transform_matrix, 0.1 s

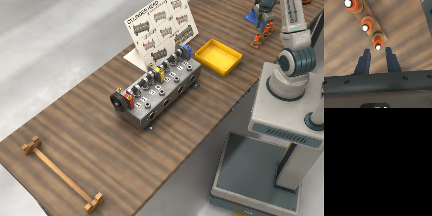R 227 -433 118, 0 1 -100, -66 75 1, 29. Base. Camera 246 1096 1312, 20 -57 -80, -94 -33 0
matrix: -0.750 -0.661 -0.005 0.227 -0.661 0.750 0.009 -0.433 -0.002 0.010 -1.000 0.118; gripper: 0.029
base: 0.000 0.000 0.000

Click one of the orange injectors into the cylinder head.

matrix: -0.751 -0.660 -0.005 0.226 -0.660 0.751 0.007 -0.432 -0.001 0.009 -1.000 0.113
